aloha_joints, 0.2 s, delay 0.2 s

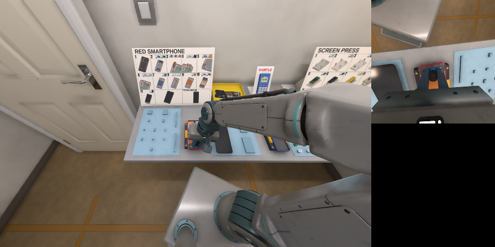R joints -84 -6 -35 140 10 41 17, 231 243 45, -8 17 -98, -42 89 18, 19. Torso joints 405. Base. Head 26 55. Camera -11 181 553, 52 25 -82, 44 -90 0
[-1.467, -0.106, -0.603, 2.440, 0.167, 0.721, 0.297, 0.17, 0.405, 0.000, 0.000, 0.000, 0.452, 0.959]

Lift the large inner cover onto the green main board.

[-1.468, -0.094, -0.538, 2.400, 0.045, 0.782, 0.455, 0.00, 0.405, 0.000, 0.000, 0.000, 0.451, 0.958]
